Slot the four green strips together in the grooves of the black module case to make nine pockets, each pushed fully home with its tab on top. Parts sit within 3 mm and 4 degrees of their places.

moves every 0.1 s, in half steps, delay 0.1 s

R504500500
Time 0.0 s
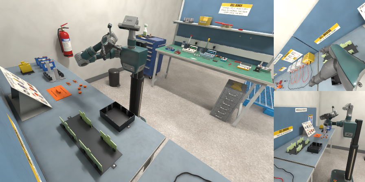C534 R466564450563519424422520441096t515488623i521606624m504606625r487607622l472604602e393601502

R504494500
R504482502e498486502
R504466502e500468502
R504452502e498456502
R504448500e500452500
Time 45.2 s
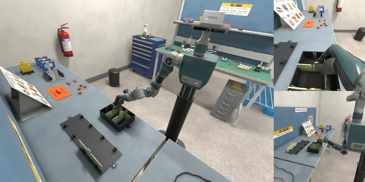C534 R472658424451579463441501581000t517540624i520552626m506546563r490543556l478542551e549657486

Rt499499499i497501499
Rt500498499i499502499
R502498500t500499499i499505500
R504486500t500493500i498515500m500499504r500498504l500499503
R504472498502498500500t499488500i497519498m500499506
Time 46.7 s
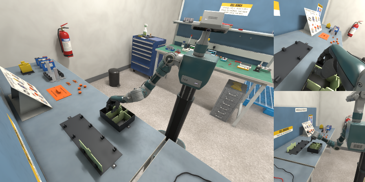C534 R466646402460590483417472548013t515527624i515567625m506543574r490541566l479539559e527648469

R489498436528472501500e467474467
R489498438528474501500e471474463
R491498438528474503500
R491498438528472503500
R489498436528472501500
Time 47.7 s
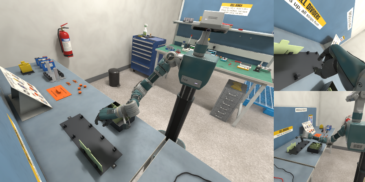C534 R459646369458590512410460484013t515527624i515567625m506543574r490541566l479539559e516634446

R489500438526472504500
R491500438526474502500e491462454
R491498440528474501500
R491500440528472501500
R491504438528472501500
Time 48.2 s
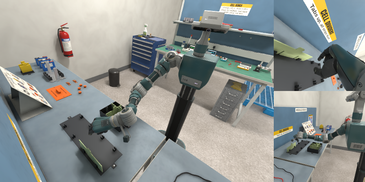C534 R455646353452584525418467453013t515527624i515567625m506543574r490541566l479539559e515624433

R491506440528474503500
R493516444524476504500
R493524454518480502500
R498518474510490500500
R502506492
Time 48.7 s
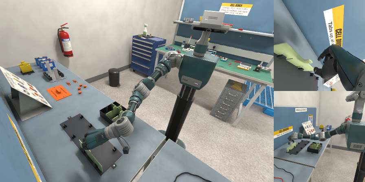C534 R452650338445577532431479431013t515527624i515567625m506543574r490541566l479539559e519616421

hold
hold
hold
hold
R508506500498496502500t500504500i500495500
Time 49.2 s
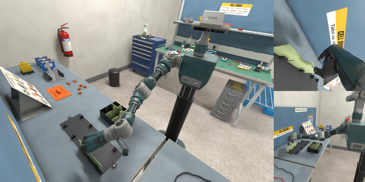C534 R452651338445577532431479431013t515527624i515567625m506543574r490541566l479539559e519616421

R510516500496492502500
R510522502t500504500i500495500
R506524502t500503500i501495500
R504518500t500503500i501495500
R504510500t500503500i501495500
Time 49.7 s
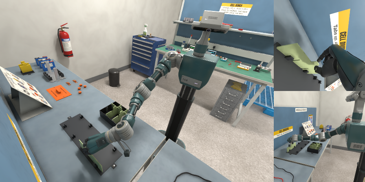C534 R453656338443577529433477429004t515532624i516559626m506543574r490541566l479539559e519619422

R504502502t500504500i500495500
Ri500495500
R502498502t500504500i501495500
Rt500504500
Rt500504500
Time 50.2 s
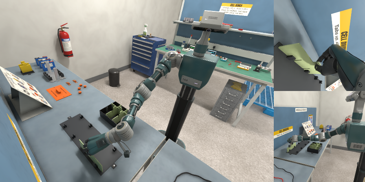C534 R453657338443577529433477429000t515537624i517553626m506543574r490541566l479539559e519619422

Rt500505498i501492497
Rt502515494i503481492m500500497r500500497l500501498
Rt503525488i505472486l501500497
Rt504528487i506472485m500500497r500500497l501500497
R504496502m500500497r500500497l501501497
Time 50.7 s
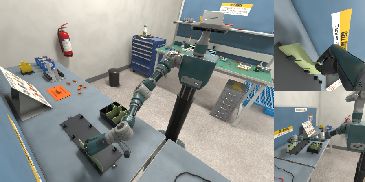C534 R453657338443577529433477429000t515539624i517550625m506543571r490541563l479539557e519619422

R504488502m500500497r500500497l501500497
R504476502m500500497r500500497l500500498
R502452502m500500497r500500497l500500498
R504434506
R510424526502500502500m500500497r500501497l500501498
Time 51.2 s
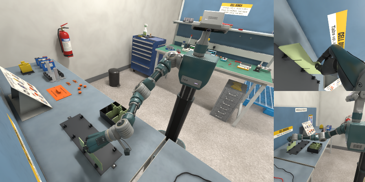C534 R453648338443577528433477429000t515539624i517550625m506544567r490540559l479540553e517618423

R519428552
R525444576e463522569
R532466591500502502500m500501498r499501499l500501499e465528581
R534486597502502502500
R534496599
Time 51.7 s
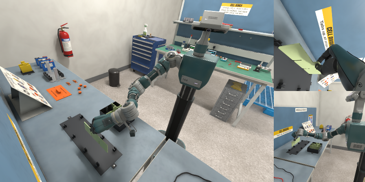C534 R459636358442576529434477429000t515539624i517550625m506544563r490542556l478541551e509624442

R534498599502500502500
R534500599
R536500599502502502500
R534500599e488504588
R534500599504502500500
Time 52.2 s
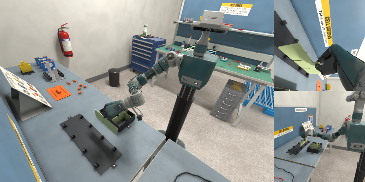C534 R468636384441575529434476429000t515539624i517550625m506545563r490542556l478541551e506629466

R534500599
R534500597502500502500
R532500591
R527500576
R521500556502502500500
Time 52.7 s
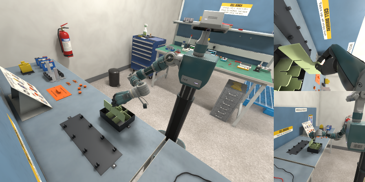C534 R476636408440574530435476428000t515539624i517550625m506545563r490542556l478541551e505627490

R513500532
hold
hold
hold
R496508502502500498500
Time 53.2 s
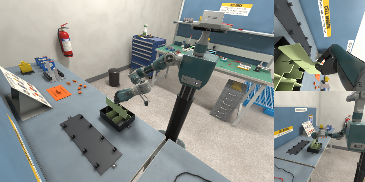C534 R477636412440574531434477428000t515539624i517550625m506545563r490542556l478541551e505626493

R490516504504500498500e494490512
R492518504t505528487r500501499l500501500
R500516502
R504516500
R506514498
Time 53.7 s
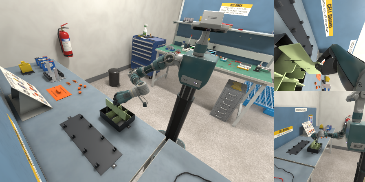C534 R475641412441574533434479428000t515539624i517550625m506545563r490543556l478542551e505625495

R504514500502500502500
R504512500
R504510500
R504508500
R504504500
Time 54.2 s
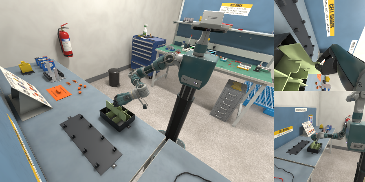C534 R475645412440573533434479428000t515539624i517550625m506545563r490543556l478542551e506626495

hold
hold
hold
R504498500498498500500
R504500500498498498500
R502504500498500498500
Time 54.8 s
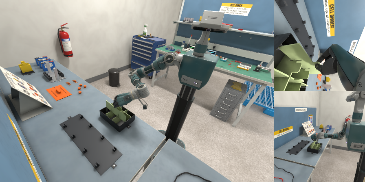C534 R476645412441574532435479427000t515539624i517550625m506545563r490543556l478542551e506626495

R502506502498500496500
R500508502496500496500
R500508504496500496500
R500510504496500496500
R500512504
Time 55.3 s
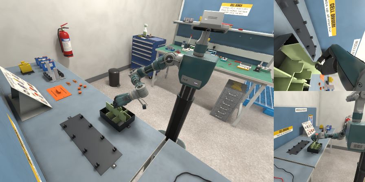C534 R475647413443577530434479428000t515539624i517550625m506545563r490543556l478542551e507626497

R500516502498500498500
R502518502
R502522500
R502526500
R504526500
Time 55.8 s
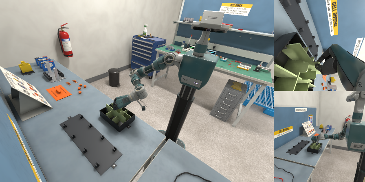C534 R475653413444578529434479428000t515539624i517550625m506545563r490543556l478542551e508627499

R504524502
R502520500
R502514500
hold
hold
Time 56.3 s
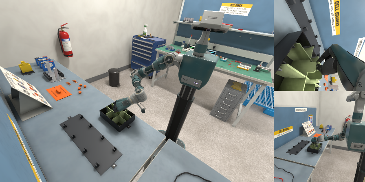C534 R475657413444578529434479428000t515539624i517551625m506545563r490543556l478542551e509629499

hold
Rt503515494i502486494
Rt501500500i500499500
R502500502t500499500i500501500
Rt500498500i500501500
Rt500498500i500501500
Rt501498500i500502500
R504490500t501491500i499511499m500500503r500499504l501498502
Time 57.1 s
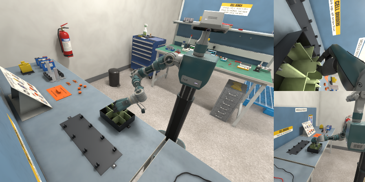C534 R474658413444578529433479428000t514536624i516553626m506545563r490543556l478542551e509628499

R504480500t500487500i498518500m500500505l500499503
R504464500t500484500i499519500m500497506r500498507l501498506
R502450500t500490500m500499506l500499504
R498434498t500496500m500501504r500500503e478476492
R494426496m500501504r500500502l500500502
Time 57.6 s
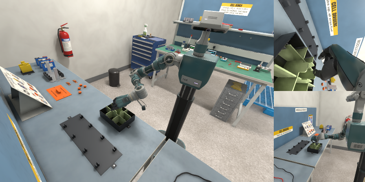C534 R474648413444578529434479428025t515519624i515574625m506543571r490541563l478540557e507626498

R492432496r500500502
R492448496l501500502
R496470498m500500501r500500502
R500488500
Rl500499501
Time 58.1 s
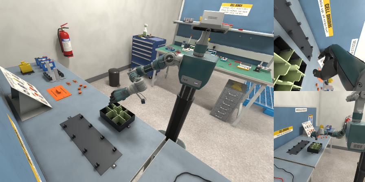C534 R472636412444578529434479428025t515520624i515574625m506544574r490541566l479540559e503623495

hold
hold
hold
hold
hold
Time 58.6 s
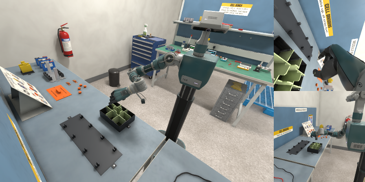C534 R472636412444578529434479428025t515520624i515574625m506544574r490541566l478539560e503623495

hold
hold
hold
hold
hold
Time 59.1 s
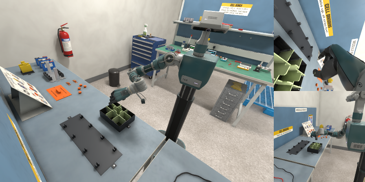C534 R472636412444578529434479428025t515520624i515574625m506544574r490541566l478539560e503623495

done
